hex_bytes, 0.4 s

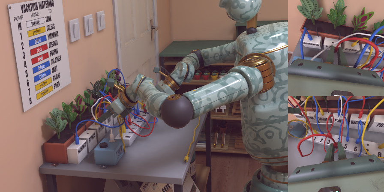R -19 541 1628, -77 62 -17, -21 0 98, 12. L -183 514 1436, -74 62 26, 33 -1 94, 12. Base. Camera 632, -2 29 96, 100 6 0

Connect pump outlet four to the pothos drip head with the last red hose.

8CF80EA13800800800FED8D67899E2800800800FED800800800
